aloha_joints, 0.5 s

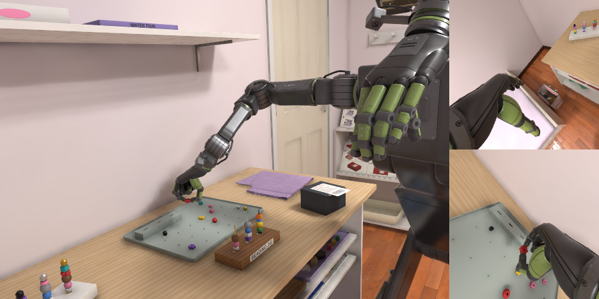R joints 93 74 -121 97 -138 60 -82, 471 -515 85, 2 -3 -100, 62 -78 4, 8, tips 18 30 106, 18 63 107, 6 44 68, -10 41 60, -21 40 54. L joints 81 42 -41 105 60 -110 43, 509 227 403, 0 0 -100, -100 0 0, 96, tips 15 12 123, 21 -106 124, 4 -106 125, -13 -107 122, -28 -104 102. Torso joints 442. Base. Camera 934 502 511, -51 -83 -22, -84 53 -7
[1.411, 0.728, -0.710, 1.828, 1.051, -1.921, 0.749, 1.00, 0.015, 0.012, 0.123, 0.021, -0.106, 0.124, 0.004, -0.106, 0.125, -0.013, -0.107, 0.122, -0.028, -0.104, 0.102, 1.618, 1.294, -2.104, 1.694, -2.409, 1.043, -1.433, 0.09, 0.018, 0.030, 0.106, 0.018, 0.063, 0.107, 0.006, 0.044, 0.068, -0.010, 0.041, 0.060, -0.021, 0.040, 0.054, 0.442, 0.000, 0.000, 0.000]

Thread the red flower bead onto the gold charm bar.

[1.412, 0.727, -0.710, 1.828, 1.051, -1.922, 0.750, 1.00, 0.015, 0.012, 0.123, 0.021, -0.106, 0.124, 0.004, -0.106, 0.125, -0.013, -0.107, 0.122, -0.028, -0.104, 0.102, 1.696, 1.170, -2.118, 1.999, -2.454, 1.205, -1.363, 0.04, 0.017, 0.032, 0.105, 0.019, 0.058, 0.106, 0.006, 0.044, 0.066, -0.010, 0.042, 0.060, -0.021, 0.040, 0.054, 0.442, 0.000, 0.000, 0.000]
